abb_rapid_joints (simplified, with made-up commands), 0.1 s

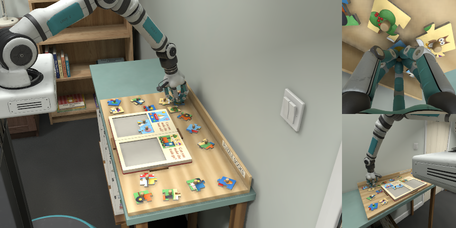R joints -24 63 78 -13 27 -37, 688 254 43, 25 0 -97, 30 95 7, 11, tips 0 -14 146, 14 -5 146, 8 11 146, -8 11 146, -13 -4 146. Torso joints 780. Base. Camera 229 -1214 911, 24 82 -53, 96 -27 1
MoveAbsJ [-24.1,62.6,78.0,-13.2,27.0,-36.7], v10, fine, tool0;
g_MoveTo 11.5;
Set_thumb [0.0,-13.9,146.2];
Set_index [13.6,-4.5,146.0];
Set_middle [8.2,11.2,146.0];
Set_ring [-7.9,11.0,145.8];
Set_little [-12.8,-4.4,146.2];
Set_torso [780.0];
Set_base [0.0,0.0,0.0];

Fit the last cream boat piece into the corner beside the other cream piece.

MoveAbsJ [-22.9,66.9,67.9,-3.7,40.0,-46.4], v500, fine, tool0;
g_MoveTo 14.0;
Set_thumb [0.0,-14.4,146.7];
Set_index [14.7,-4.6,146.0];
Set_middle [8.5,11.4,146.2];
Set_ring [-8.6,12.4,145.5];
Set_little [-14.0,-4.5,146.2];
